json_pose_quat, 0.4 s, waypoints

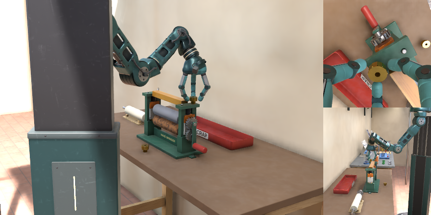R 365 -376 236, 0 0 -100, 55 83 -1, 40, tips 0 -28 152, 24 14 153, -24 14 153. Base. Camera -1206 -201 574, 97 -3 -24, -3 -100 1
{"arm": {"position": [0.365, -0.376, 0.236], "rotation": [0.001, -0.289, -0.957, 0.003], "gripper": 0.040, "thumb": [0.000, -0.028, 0.152], "index": [0.024, 0.014, 0.153], "middle": [-0.024, 0.014, 0.153]}, "base": [0.000, 0.000, 0.000]}

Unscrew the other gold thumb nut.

{"arm": {"rotation": [0.001, -0.288, -0.958, 0.003], "gripper": 0.028, "thumb": [0.000, -0.022, 0.152], "index": [0.018, 0.011, 0.153], "middle": [-0.019, 0.010, 0.153]}}
